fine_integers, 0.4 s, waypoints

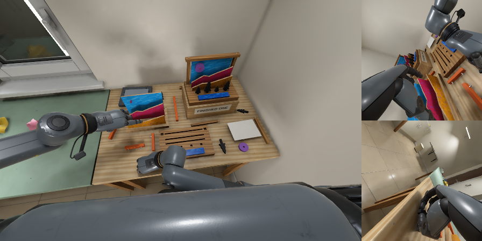R 292 138 4, 38 20 -90, -27 96 10, 0, tips 17 34 108, 25 57 109, 6 44 75, -13 40 67. L 419 199 175, 50 -3 -86, -21 97 -15, 71, tips 17 13 122, 29 -105 124, 6 -44 75, -13 -40 67. Base. Head -4 57. Camera 119 -5 641, 54 -4 -84, -8 -100 0
29173,13791,380,-3459,26985,2121,0,1724,3409,10809,2483,5693,10933,560,4388,7521,-1310,4021,6661,41883,19939,17473,-3308,26003,-1311,7073,1684,1295,12185,2896,-10495,12351,560,-4362,7494,-1312,-4049,6696,0,0,0,-756,10034

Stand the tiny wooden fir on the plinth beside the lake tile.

29202,13778,882,-3462,26983,2113,0,1864,3821,10465,2479,5217,10604,560,4394,7109,-1313,4025,6252,41902,19842,17648,-3342,26013,-1426,6463,1684,795,12385,2796,-9495,12551,560,-4360,7483,-1293,-4051,6685,2,0,0,-758,10034
